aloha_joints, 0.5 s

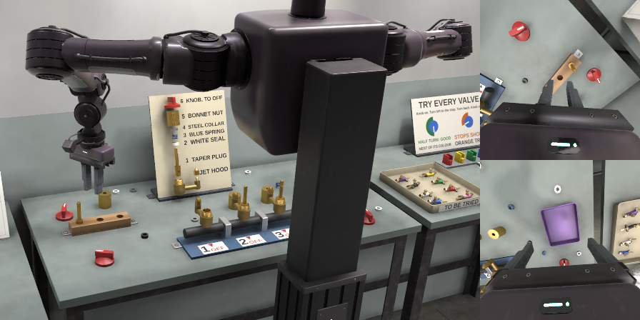R joints 86 78 -103 108 -74 -6 -55, 395 -385 174, 0 0 -100, -10 -100 0, 110. L joints 97 71 -124 104 -63 -4 -115, 406 375 133, 0 0 -100, 83 56 0, 26. Torso joints 846. Base. Camera -1121 741 896, 82 -42 -40, -43 -90 6
[1.685, 1.240, -2.156, 1.815, -1.096, -0.073, -2.004, 0.24, 1.499, 1.365, -1.790, 1.887, -1.299, -0.106, -0.963, 1.00, 0.846, 0.000, 0.000, 0.000]

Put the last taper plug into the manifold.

[1.659, 1.229, -2.167, 1.679, -1.054, -0.026, -2.116, 0.24, 1.499, 1.365, -1.790, 1.888, -1.300, -0.105, -0.962, 1.00, 0.846, 0.000, 0.000, 0.000]
